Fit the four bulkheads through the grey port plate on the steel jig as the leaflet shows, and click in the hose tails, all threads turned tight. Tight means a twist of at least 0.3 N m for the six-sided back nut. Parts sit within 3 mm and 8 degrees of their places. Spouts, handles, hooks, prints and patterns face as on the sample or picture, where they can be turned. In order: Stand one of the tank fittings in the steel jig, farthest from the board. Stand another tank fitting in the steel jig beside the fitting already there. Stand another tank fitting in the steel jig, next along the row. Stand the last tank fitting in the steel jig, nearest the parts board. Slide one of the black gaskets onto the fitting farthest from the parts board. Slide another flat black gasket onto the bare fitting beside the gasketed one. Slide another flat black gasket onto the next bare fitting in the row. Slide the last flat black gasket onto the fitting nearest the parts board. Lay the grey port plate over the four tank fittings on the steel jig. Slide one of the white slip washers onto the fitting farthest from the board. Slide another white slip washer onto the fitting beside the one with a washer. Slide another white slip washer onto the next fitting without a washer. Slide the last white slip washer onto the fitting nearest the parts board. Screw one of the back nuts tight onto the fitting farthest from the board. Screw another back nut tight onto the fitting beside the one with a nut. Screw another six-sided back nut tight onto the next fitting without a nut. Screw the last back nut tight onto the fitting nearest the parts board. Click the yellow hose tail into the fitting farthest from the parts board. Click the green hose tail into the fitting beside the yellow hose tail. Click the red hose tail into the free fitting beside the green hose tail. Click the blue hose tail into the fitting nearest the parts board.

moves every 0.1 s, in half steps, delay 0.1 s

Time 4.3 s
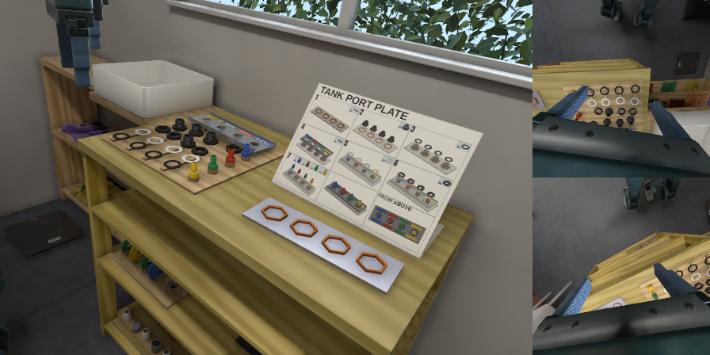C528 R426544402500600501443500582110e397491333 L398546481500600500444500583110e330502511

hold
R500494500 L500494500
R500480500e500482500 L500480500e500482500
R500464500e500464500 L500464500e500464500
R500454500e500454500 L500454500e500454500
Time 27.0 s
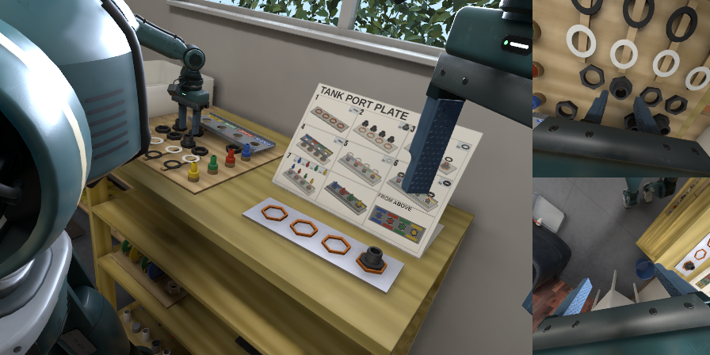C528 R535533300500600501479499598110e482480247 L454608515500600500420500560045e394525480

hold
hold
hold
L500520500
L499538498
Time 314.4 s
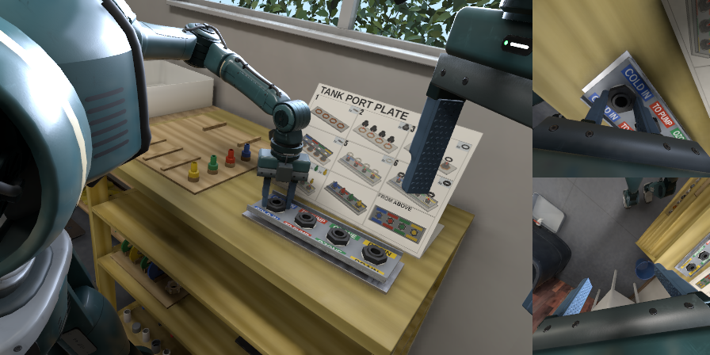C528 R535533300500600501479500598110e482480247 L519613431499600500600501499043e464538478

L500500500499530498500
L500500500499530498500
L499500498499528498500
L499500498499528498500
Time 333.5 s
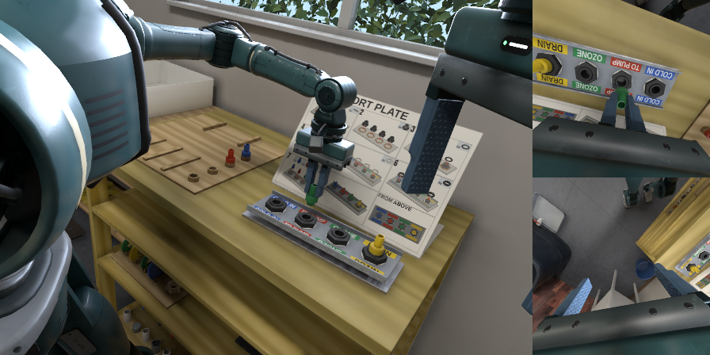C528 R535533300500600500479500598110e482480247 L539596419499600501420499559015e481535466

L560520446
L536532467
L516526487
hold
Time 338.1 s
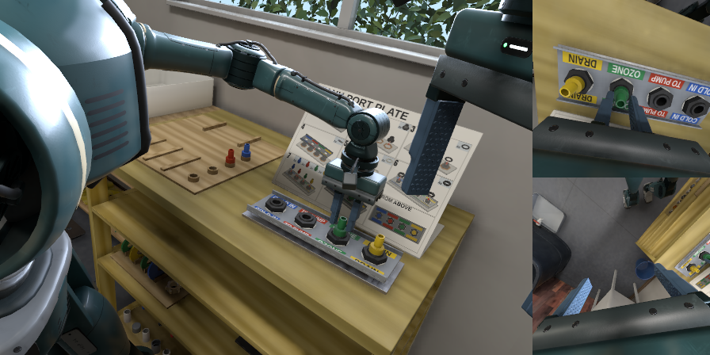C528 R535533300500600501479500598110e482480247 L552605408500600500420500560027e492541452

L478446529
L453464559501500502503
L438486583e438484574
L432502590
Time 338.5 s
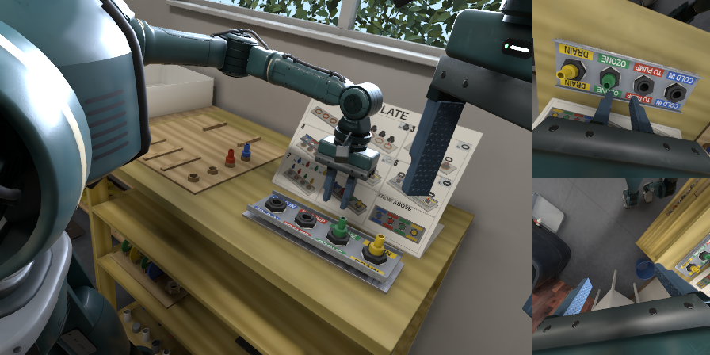C528 R535533300500600501479499598110e482480247 L546596416500600500420500560030e487537459

L428510592500500500500
L428510592
L429510593
L429508593
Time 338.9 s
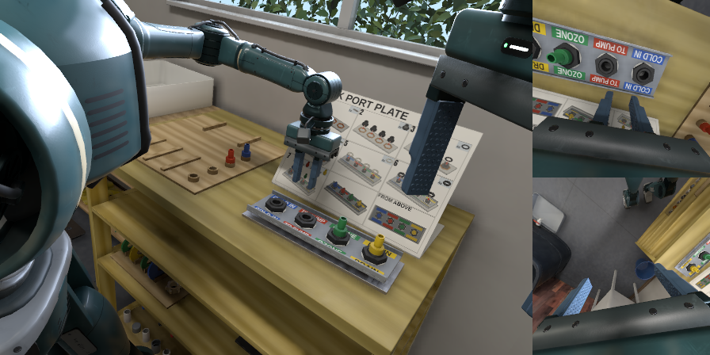C528 R535533300500600501479499598110e482480247 L531597435500600500420500560030e470536475

L428508592e409492541
L428510592e406486536
L428510592
L428508592
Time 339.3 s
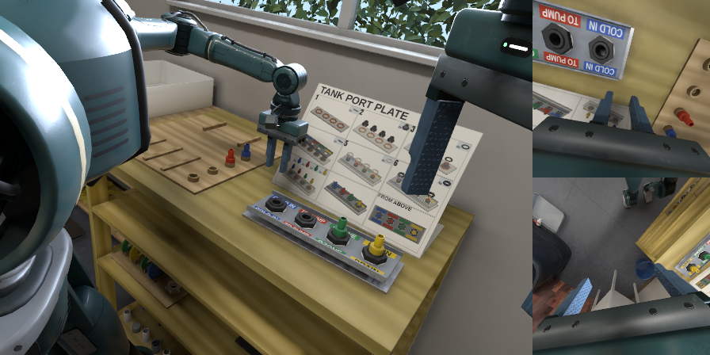C528 R535533300500600501479499598110e482480247 L516600455500600500420500560030e450534484

L428508592
L429510593
L429508593503500501500
L432508590
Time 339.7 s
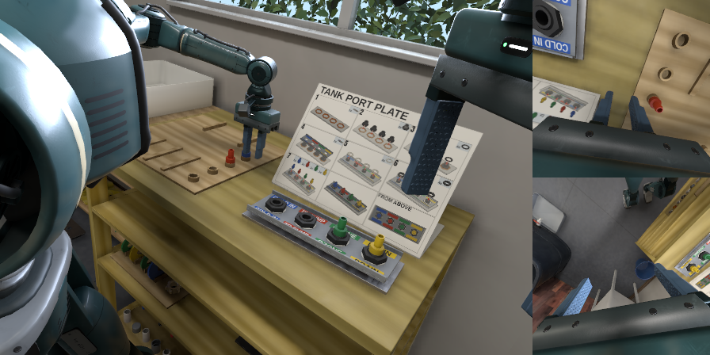C528 R535533300500600501479499598110e482480247 L501601474500600499420501560030e430533487

L441508575
L456508556
R500500500 L478504529
L493502509
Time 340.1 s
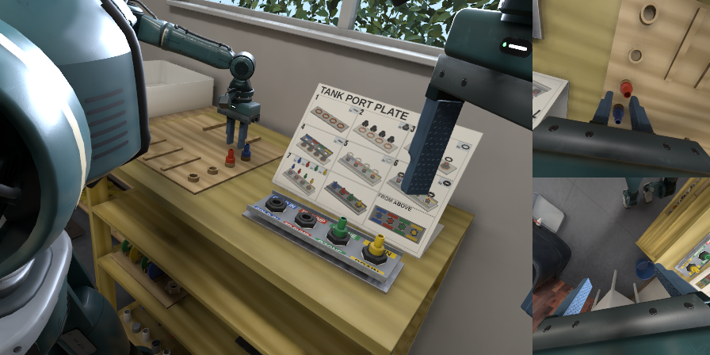C528 R535533300500600501479499598110e482480247 L490603488500600500420500560030e417531487

L500500500
hold
L500504500
L494522501
L490540502
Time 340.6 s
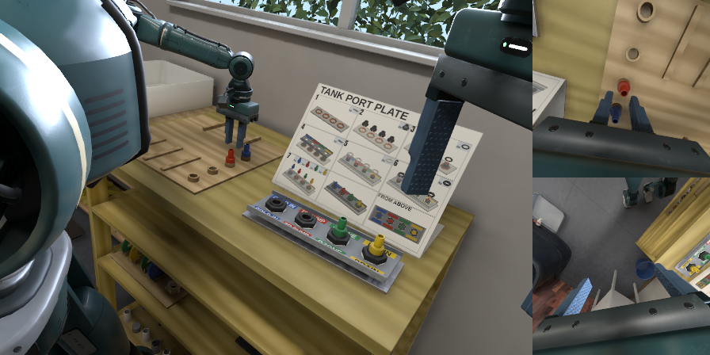C528 R535533300500600501479499598110e482480247 L490603488500600500420500560030e416531487

L493544503
L498538501
L500522500
hold
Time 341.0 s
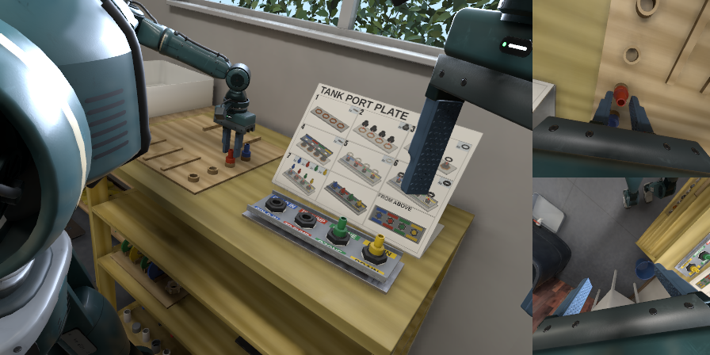C528 R535533300500600501479500598110e482480247 L489611489500600500420500560030e417532487

hold
L500498500500500500478
hold
hold
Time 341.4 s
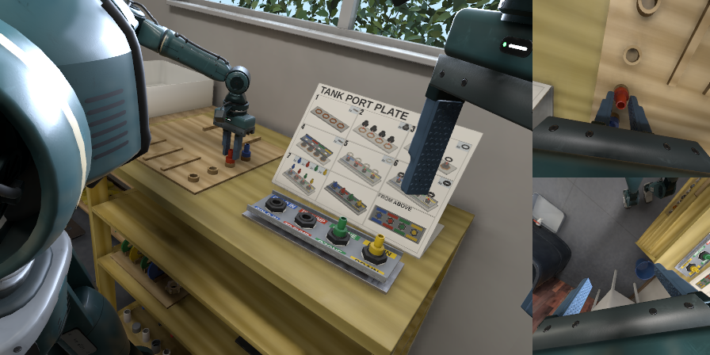C528 R535533300500600501479500598110e482480247 L489612489500600500420500559022e417532487

hold
hold
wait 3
L500484500
L499462498
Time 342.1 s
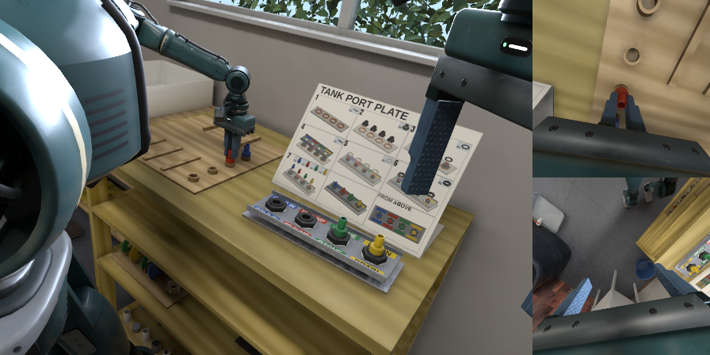C528 R535533300500600501479500598110e482480247 L489612489500600500420500559015e417532487

L504434494
L511420485498500501500
L529438457
L548470429
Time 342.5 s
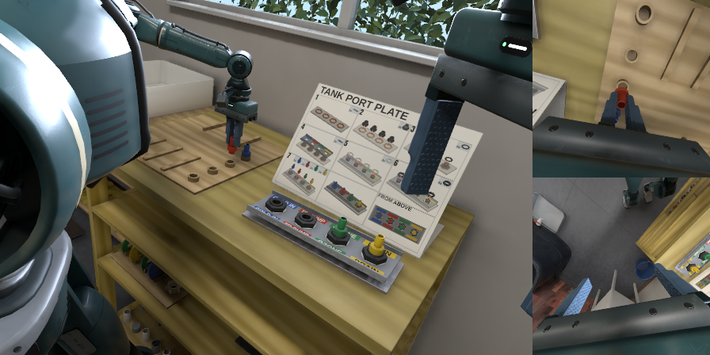C528 R535533300500600501479500598110e482480247 L490600487500600500420500559015e415531487

L561492413
L564500410e576506505
L563502408e584504499
L563500408e585504494
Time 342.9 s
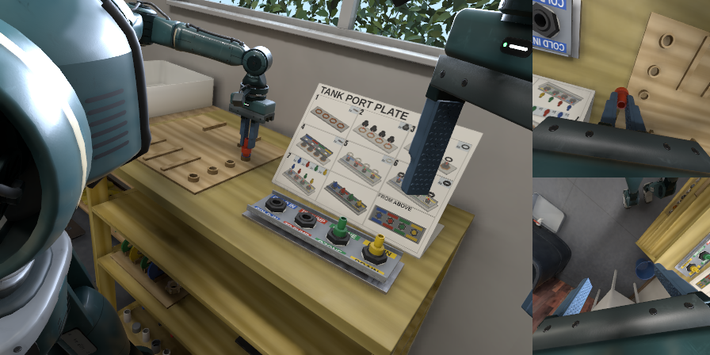C528 R535533300500600500479500598110e482480247 L501596471499600500420499560015e428532487

L562502411
L562500411
L562500411
L561500409
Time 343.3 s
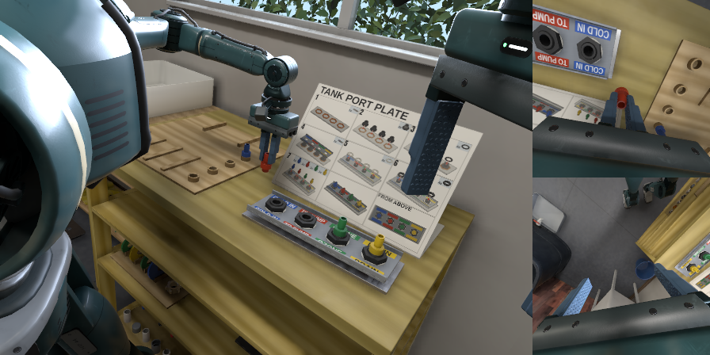C528 R535533300500600501479500598110e482480247 L514596452499600500420499560015e446534485

L562500411497500499500
L562500411e588504456
L560504411e585500450
L557508415
